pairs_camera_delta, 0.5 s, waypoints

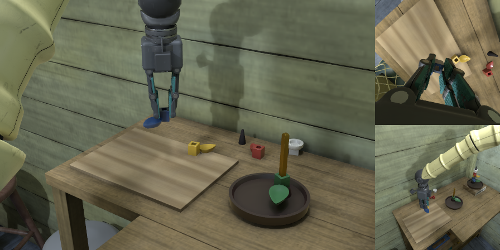R -50 -41 1014, 1 90 44, 100 -5 8, 20. Camera 1331, -2 -90 -43

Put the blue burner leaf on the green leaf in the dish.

position x=+117 y=-14 z=-99 rotation rx=+0.3 ry=+31.9 rz=+15.3 grip=-8
